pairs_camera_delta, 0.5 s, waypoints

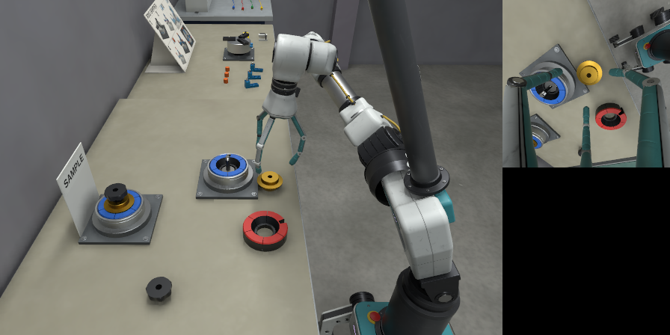R 51 -24 1000, -12 78 61, 48 58 -66, 106, tips 0 -60 200, 51 29 200, -51 30 200. Base. Camera 693, 0 -79 -62

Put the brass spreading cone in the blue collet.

position x=+1 y=+42 z=+33 rotation rx=+0.2 ry=+4.0 rz=-5.1 grip=-34 thumb thumb_x=+0 thumb_y=+19 thumb_z=+0 index index_x=-14 index_y=-8 index_z=+0 middle middle_x=+13 middle_y=-8 middle_z=+0 | base forward=+0 left=+1 turn_left=+0.0
